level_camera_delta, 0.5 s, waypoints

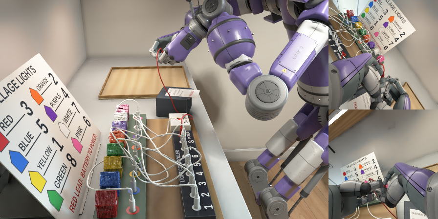R -7 252 966, -17 51 -85, -98 0 20, 0, tips 18 35 105, 19 55 106, 7 45 63, -10 43 56. L -11 237 969, -51 49 70, 46 -53 71, 0, tips 17 -35 107, 19 -56 109, 6 -44 66, -10 -41 58. Base. Camera 465, -1 40 92, 100 1 0

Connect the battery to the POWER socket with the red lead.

R500500500500500500513t499488501i498512501m500499504r500499504 L500500500t504479487i504519485m500499497r500499498
